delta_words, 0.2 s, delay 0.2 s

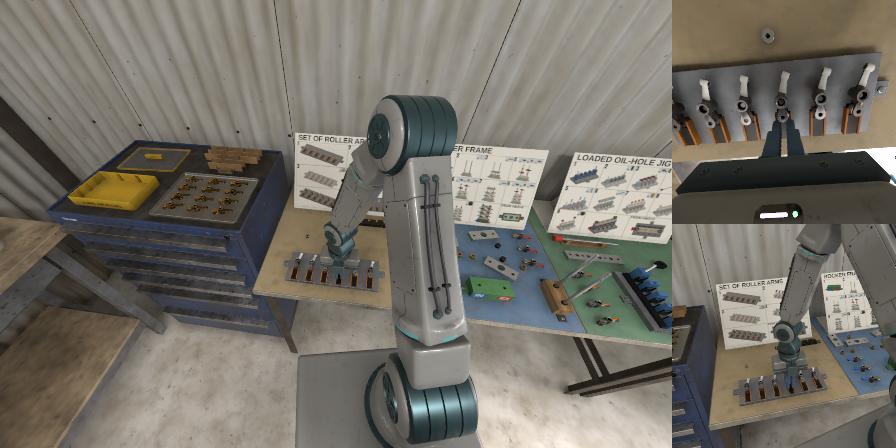R 11 722 428, 0 100 0, 99 0 -14, 7. Base. Head -4 48. Camera 756, 0 74 67, 100 0 0

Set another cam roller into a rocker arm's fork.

R up 6 near 1 tipaway 0 open 1 B500500500
